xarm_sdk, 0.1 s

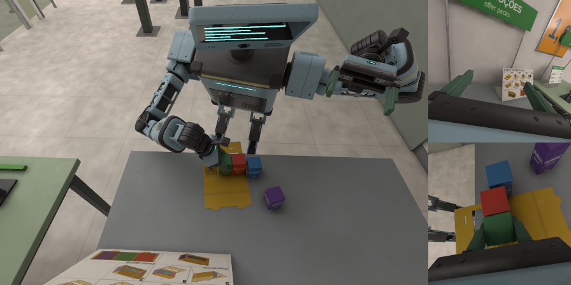R 439 41 53, -21 52 -83, 93 37 0, 50. L 423 330 427, 98 -18 -7, -18 -98 4, 110. Base. Camera 861 142 747, -57 -20 -79, -31 95 -2
right.set_servo_cartesian([439.2, 40.9, 53.2, -179.8, -34.2, 111.5])
right.set_gripper_position(384)
left.set_servo_cartesian([423.0, 330.2, 427.0, 152.6, -85.5, 16.9])
left.set_gripper_position(850)
base.move(0.0, 0.0, 0.0)

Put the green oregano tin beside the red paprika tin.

right.set_gripper_position(562)
left.set_servo_cartesian([421.9, 334.3, 420.1, 159.8, -85.1, 9.3])
base.move(-0.1, -0.1, 0.0)
